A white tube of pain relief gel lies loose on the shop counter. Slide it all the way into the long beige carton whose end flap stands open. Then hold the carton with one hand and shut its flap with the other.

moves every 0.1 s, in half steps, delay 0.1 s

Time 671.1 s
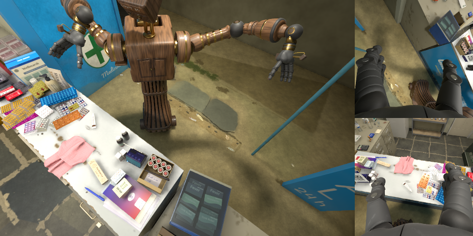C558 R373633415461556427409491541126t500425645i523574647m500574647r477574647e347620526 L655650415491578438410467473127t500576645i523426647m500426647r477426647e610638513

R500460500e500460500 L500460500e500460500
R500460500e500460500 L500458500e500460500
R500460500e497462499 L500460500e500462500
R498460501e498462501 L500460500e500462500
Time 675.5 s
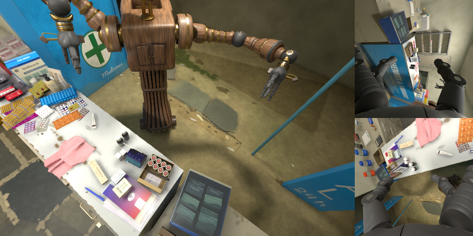C558 R399627390507587451448545573081t500445645i523603629m500544647r477603629e357570498 L630653389442531425469406485082t500555645i523397629m500456647r477397629e615650503

R567552434513534440500t500509500m500488500 L409544429514498559500t500491500m500512500
R561556437513536440500t500509500m500488500 L406536433521502550500t500491500m500511500
R556560440511538441500t500509500m500489500 L408530439527506542500t500490500m500505500
R553560442510540442500t500509500m500495500 L414524442533508535500t500491500m500504500
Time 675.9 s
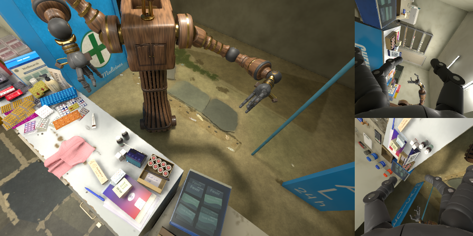C558 R414639375533583455493550586059t500454645i523603629m500530647r477603629e360566478 L609662374432513427511404473060t500546645i523397629m500469647r477397629e610672492

R545558448507542446500t500510500m500495500 L420518445537508530500t500489500
R536558453505542447500t500511500 L426516447540508528500t500488500m500502500
R523544467504534457500t500512500 L442512461534508520500t500498500i500501501m500505499r500501501
R509522484503520476500m500499500 L465504478520504512500t500491498i500504504m500517495r500504504
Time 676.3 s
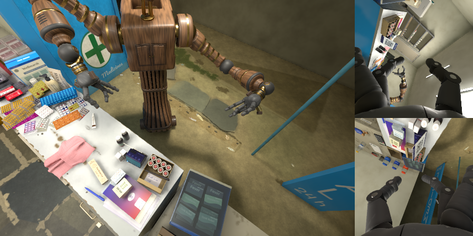C558 R423652363548570446539538584042t500464645i523603629m500524647r477603629e359569462 L592666362425516436528420447046t500535645i523397629m500471647r477397629e600684474

R505510497500510487500t500506498i500498502m500490497r500498502 L484500491512500505500t500498500i500500501m500501500r500500501
R504506500500508491500t500504499i500499500m500499500r500499500 L489500497509500504500t500490498i500502502m500508498r500502502
R504506498500510491500t500506499i500499501m500494499r500499501 L487502493509502504500t500498500i500499498m500491502r500499498
R501510493500510491500t500511498i500496503m500489497r500496503 L486502487509502504500
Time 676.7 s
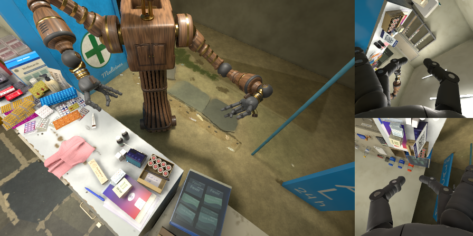C558 R424655361550565442551533580030t500472644i523601630m500520646r477601630e356572457 L587667359423518439532428439033t500529644i523399631m500479645r477399631e597686467

R500512491501510490500t500502501i500501499m500504501r500501499 L483502486509502504500t500501501
R497508495501508490500 L484502491509502504500i500496496r500496496
R502506499501508490500 L485500494509500504500i500496496r500496496
R505508497500508491500 L486500492509500504500i500496496r500496496
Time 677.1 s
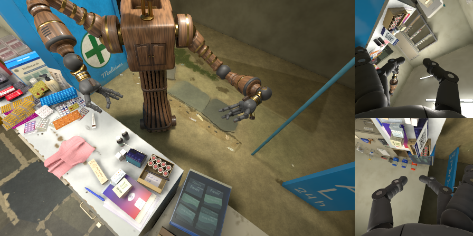C558 R424657360550561439559528576027t500476645i523601630m500521646r477601630e355574456 L583668356421520442533434433040t500529645i523401633m500472646r477401633e594686463

R502512492500512488500t500499500 L482502484513502507500
R491524484504526477500e483524482 L463506470527502512500e471500454
R482532483504538470500 L438506457541502516500
R467546486505550463500 L419502448548504517500i500496496r500496496
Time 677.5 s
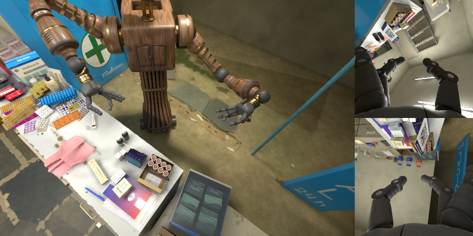C558 R424660357549556433572518567031t500475645i523602629m500524647r477602629e354578453 L577668351419523446537448423040t500529645i523402633m500472646r477402633e590687456

R458550493508554459500 L406508444556502520500
R450542500508556459500 L398502442562500518500
R447542506509558461500 L395504445566500517500
R444542514509558461500 L393500449568498516500i500496496r500496496
